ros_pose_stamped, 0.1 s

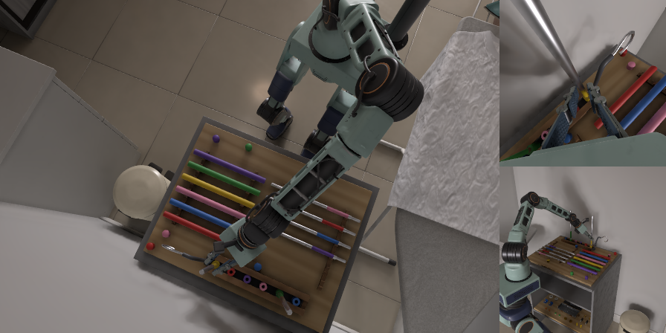R 751 108 130, 62 -18 -76, -29 -96 0, 23. Base. Camera 647 159 1100, -17 -14 -97, -60 80 -1
pose: {position: {x: 0.7510, y: 0.1081, z: 0.1303}, orientation: {x: 0.929, y: -0.137, z: 0.341, w: 0.048}}
gripper: {position: 0.0233}
base: {forward: 0.0000, left: 0.0000, turn_left: 0.000}

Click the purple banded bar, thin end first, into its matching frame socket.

pose: {position: {x: 0.7375, y: 0.1115, z: 0.1302}, orientation: {x: 0.929, y: -0.137, z: 0.339, w: 0.047}}
base: {forward: 0.0000, left: -0.0002, turn_left: 0.000}
